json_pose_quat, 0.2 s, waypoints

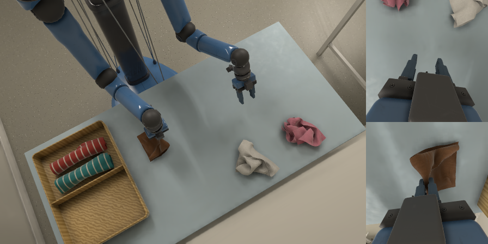R 549 -83 69, 3 0 -100, 0 -100 0, 11. L 601 357 101, 50 0 -86, -1 -100 0, 50. Base. Camera 932 -107 1318, -29 12 -95, 49 87 -4
{"right": {"position": [0.549, -0.083, 0.069], "rotation": [0.002, 1.000, 0.002, 0.014], "gripper": 0.011}, "left": {"position": [0.601, 0.357, 0.101], "rotation": [0.000, -0.965, 0.006, -0.261], "gripper": 0.050}, "base": [0.000, 0.000, 0.000]}

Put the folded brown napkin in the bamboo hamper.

{"right": {"position": [0.549, -0.093, 0.088], "rotation": [0.002, 1.000, 0.002, 0.023], "gripper": 0.006}}
